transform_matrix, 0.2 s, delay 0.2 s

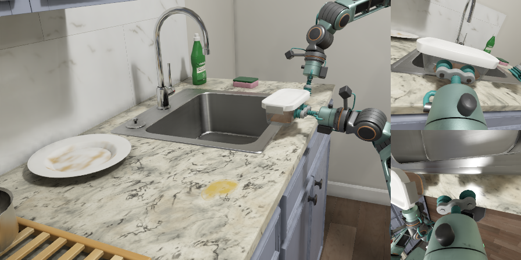R 553 -182 978, 11 42 -90, 21 -89 -40, 40. L 537 4 982, 99 -13 7, -13 -99 -1, 0. Camera 333 1026 1340, 44 -82 -37, -89 -45 -7
right matrix: 0.970 0.213 0.113 0.553 0.147 -0.894 0.424 -0.182 0.192 -0.395 -0.898 0.978; gripper: 0.040
left matrix: -0.070 -0.134 0.988 0.537 -0.003 -0.991 -0.135 0.004 0.998 -0.013 0.069 0.982; gripper: 0.000

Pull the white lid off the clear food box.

right matrix: 0.985 0.160 0.057 0.554 0.120 -0.894 0.431 -0.175 0.120 -0.418 -0.901 0.966
left matrix: -0.071 -0.147 0.987 0.537 -0.003 -0.989 -0.148 -0.024 0.997 -0.013 0.069 0.980
